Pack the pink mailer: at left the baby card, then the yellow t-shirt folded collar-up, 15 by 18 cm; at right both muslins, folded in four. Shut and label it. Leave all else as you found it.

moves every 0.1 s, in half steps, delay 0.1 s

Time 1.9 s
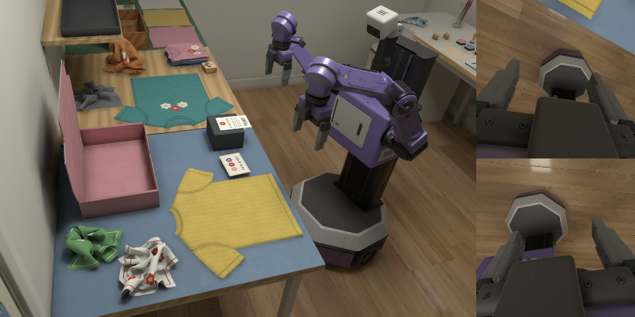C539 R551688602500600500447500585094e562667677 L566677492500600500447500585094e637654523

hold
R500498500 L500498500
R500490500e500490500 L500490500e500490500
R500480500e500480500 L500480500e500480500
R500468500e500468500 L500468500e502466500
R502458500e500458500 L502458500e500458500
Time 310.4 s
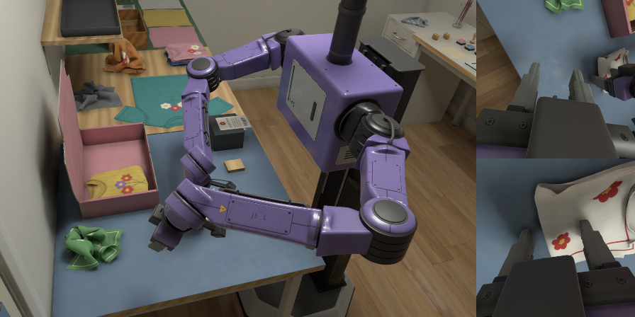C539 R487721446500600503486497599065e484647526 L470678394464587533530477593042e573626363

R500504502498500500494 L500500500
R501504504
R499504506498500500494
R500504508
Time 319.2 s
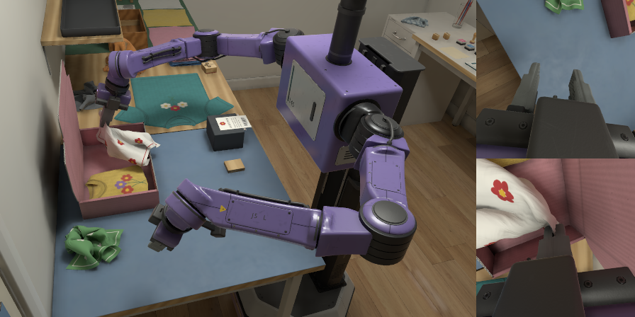C539 R407689509463592489412461473003e484645577 L470678394464587533530477593042e573627363

R500500500
hold
hold
hold
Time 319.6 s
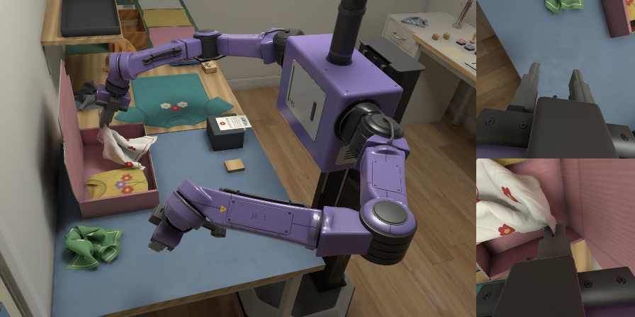C539 R407689509463592488412461473003e485645577 L470678394464587533530477593042e573627363

hold
hold
hold
hold
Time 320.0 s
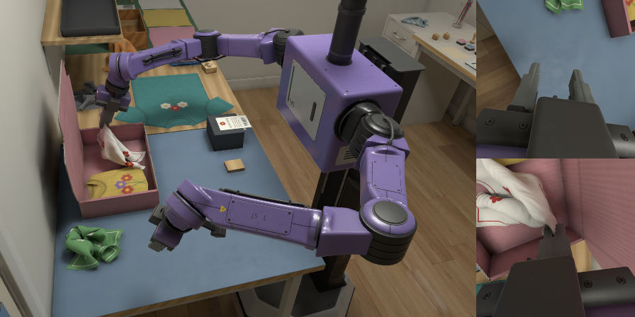C539 R407689509463592488412461473003e485645577 L470678394464587533530477593042e573627363

hold
hold
hold
hold
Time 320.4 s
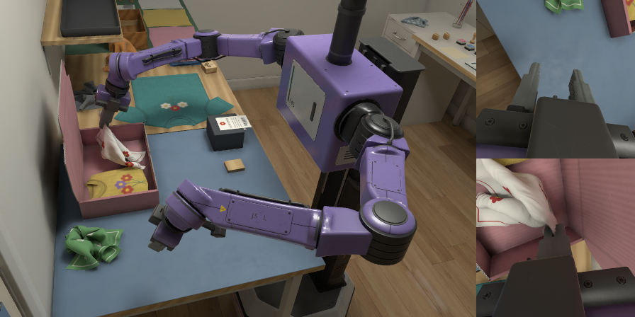C539 R407689509463592488412461473003e485645577 L470678394464587533530477593042e573627363

hold
hold
hold
hold
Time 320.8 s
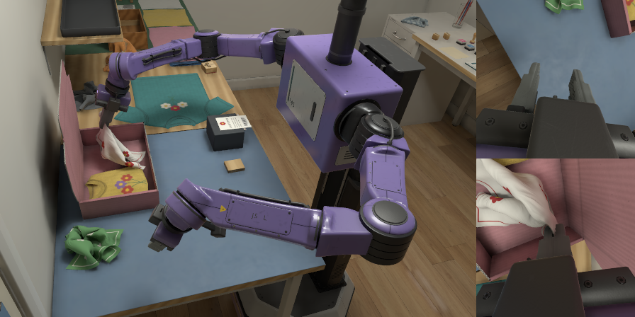C539 R407689509463592488412461473003e485645577 L470678394464587533530477593042e573627363

hold
hold
R504484501498500502500
R509464502499500504500e504496511
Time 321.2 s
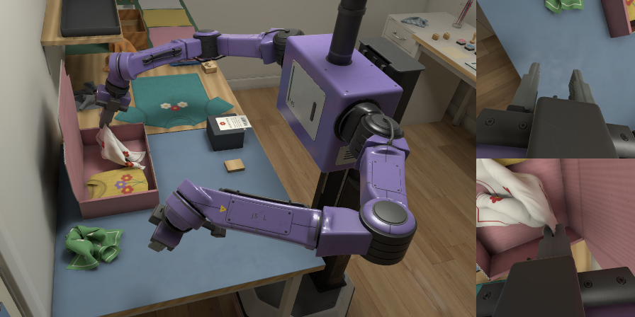C539 R407688509462592488412461473003e485645577 L470678394464587533530477593042e573627363

R515436503497500507500e506488519
R521418504498500509500e507480523
R522406506496500511500e508470529
R521402504497500513500e507470525
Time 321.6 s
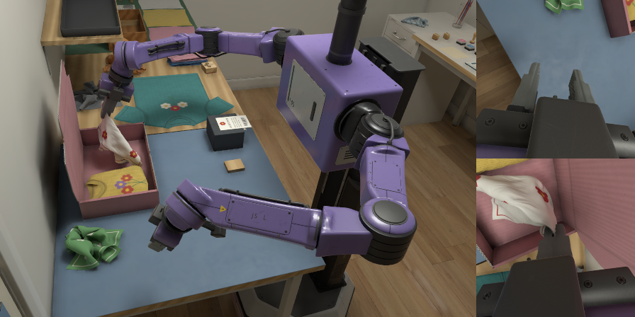C539 R411675509457589487414455474003e486642581 L470678394464587533530477593042e573627363

R517404505497500513500e506472521
R516404501497500513500e506472517
R514404499495500513500e502472510
R514408499495500515500
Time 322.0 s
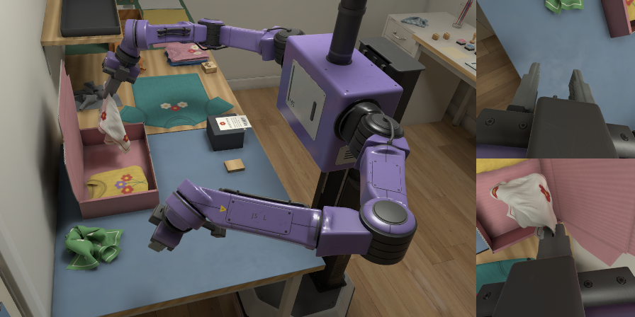C539 R414658510450585484419447475003e487636584 L470678394464587533530477593042e573627363

R516424499497500513500
R520440500496502509500
R530462498493506504500
R539474500490510500500
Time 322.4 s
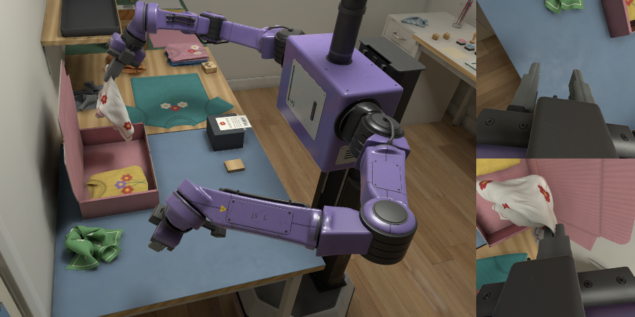C539 R417646510444581483422442478003e488632587 L470678394464587533530477593042e573627363

R551484500485518499500
R561486498481526496500e513494522
R567490497476532495500e513496522
R569490496474534493500e512496518
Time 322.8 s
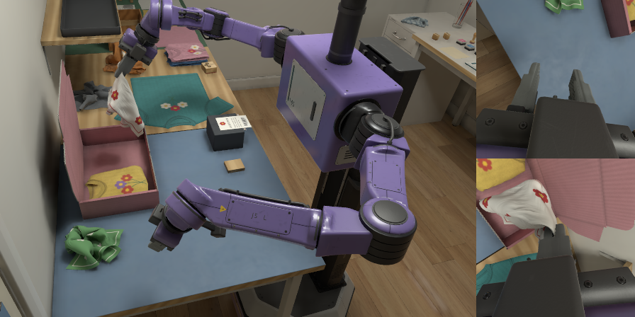C539 R428643509443580482419441496003e490631591 L470678394464587533530477593042e573627363

R567494497476534493500
R564496495478534492500
R560500494480532494500
R558502492482530491500
